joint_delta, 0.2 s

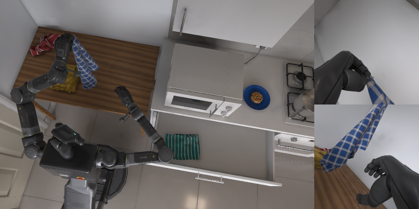R joints 98 81 -84 127 82 -12 11, 498 -184 1002, 50 49 -71, 52 49 70, 57, tips 15 11 124, 21 83 125, 4 83 125, -13 83 122, -27 85 109. L joints 129 19 -66 82 24 -71 59, 622 46 1400, 91 -4 -41, -41 2 -91, 0, tips 15 -51 119, 17 -57 125, 3 -53 124, -12 -49 122, -27 -52 109. Torso joints 179. Base. Camera -52 -452 2441, 34 0 -94, 14 -99 5

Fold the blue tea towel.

R507498503497525484496501t500500500i500500500m500500500r500500500l500500500 L496513510512517517490500t505478487i503521491m502506497r500500500l500500500 B500500500
